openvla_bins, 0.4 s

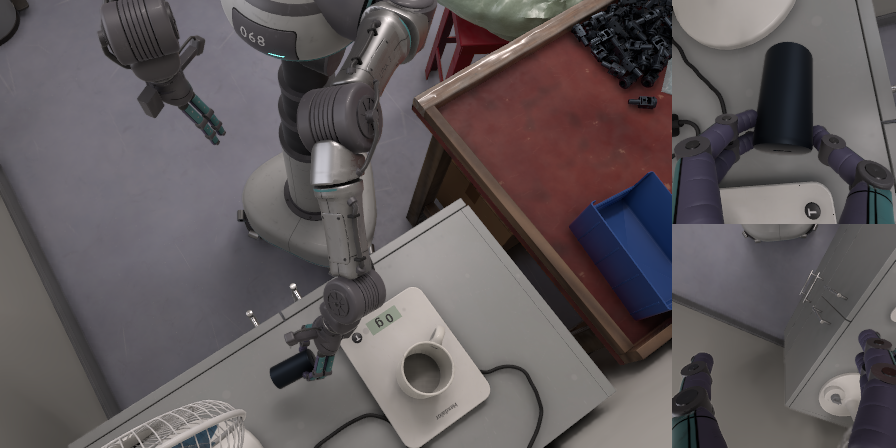R -196 -135 723, 0 36 93, 90 41 -16, 83, tips 0 -50 96, 8 49 97, -8 49 97. L -42 203 834, -39 65 65, -33 -76 56, 29, tips 0 20 96, 8 -20 97, -8 -20 97. Camera 966, 0 -36 -93

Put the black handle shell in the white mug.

128 128 128 128 128 128 255 128 128 128 128 128 128 128 128 128 171 123 106 134 187 132 44 128 128 128 128 128 128 128 128 128
